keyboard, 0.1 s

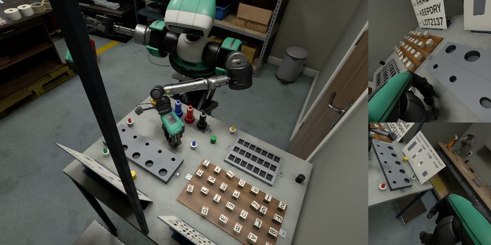R -409 576 787, 0 100 0, 0 0 -100, 17, tips 15 24 124, 15 69 125, 6 43 74, -10 40 66, -22 39 60. L -33 752 563, -1 100 -1, -64 0 77, 24, tips 15 -26 125, 24 -64 126, 6 -66 125, -10 -40 66, -21 -39 60. Base. Camera 1639, 2 75 67, 100 -3 0

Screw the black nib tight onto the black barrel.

L> d4 r14 w3 q2 x17 thumb 1 -5 -2 index -1 2 -1 middle 0 2 0 ring 0 -1 -2 little 0 1 -2
